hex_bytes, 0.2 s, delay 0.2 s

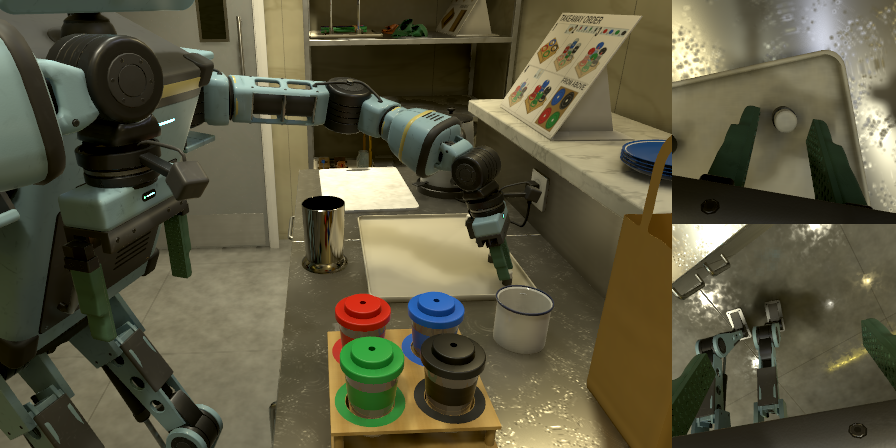R -193 262 440, 0 100 0, -32 0 -95, 110. L 323 479 881, 32 94 -15, -40 -1 -92, 36. Base. Camera 517, -1 40 92, 100 1 0

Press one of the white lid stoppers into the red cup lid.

8008008008008008000008008008008047FF7F3E6F800800800
